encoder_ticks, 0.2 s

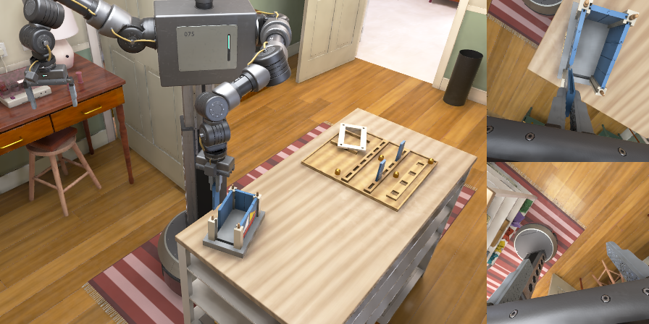R joints -2 127 2 123 -68 31 130, 344 -507 445, 0 0 -100, 0 -100 0, 110. L joints 96 -11 -113 61 -71 17 131, 567 -32 233, 0 0 -100, 53 85 0, 8. Torso joints 913. Base. Camera 1616 -162 1141, -78 16 -61, 18 98 3
2027,3497,2076,3444,1278,2398,3532,110,3140,1922,764,2741,1235,2238,3542,8,913,0,0,2048

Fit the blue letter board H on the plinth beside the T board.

2028,3497,2076,3445,1278,2398,3532,110,3127,1920,759,2733,1242,2229,3539,0,913,0,0,2048
